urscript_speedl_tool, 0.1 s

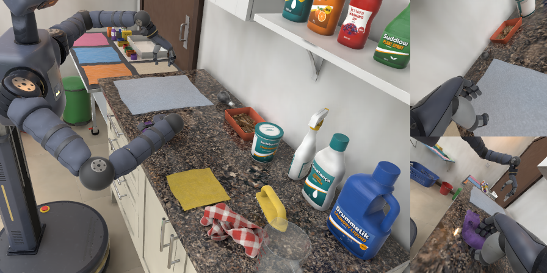R -97 762 1093, -9 95 29, -30 -30 91, 35, tips 15 22 124, 21 71 126, 4 72 125, -12 73 122, -28 75 110. L -126 643 1541, 0 100 0, -100 0 -6, 45, tips 15 -17 124, 21 -76 125, 4 -77 125, -13 -77 122, -28 -78 109. Base. Camera 1509, 7 56 82, 99 -12 0

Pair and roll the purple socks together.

speedl(in_tool([0.003, 0.014, 0.003, -0.30, 0.02, 0.01]), a=5) # right
rq_move(186) # right
set_thumb([0.000, 0.009, 0.000]) # right
set_index([0.000, -0.014, 0.000]) # right
set_middle([0.000, -0.013, 0.000]) # right
set_ring([0.000, -0.015, 0.000]) # right
set_little([0.000, -0.011, 0.000]) # right
speedl(in_tool([0.000, 0.000, 0.000, 0.00, 0.00, 0.00]), a=5) # left
rq_move(137) # left
set_thumb([0.000, 0.000, 0.000]) # left
set_index([0.000, 0.000, 0.000]) # left
set_middle([0.000, 0.000, 0.000]) # left
set_ring([0.000, 0.000, 0.000]) # left
set_little([0.000, 0.000, 0.000]) # left
set_base([0.000, 0.000, 0.00])
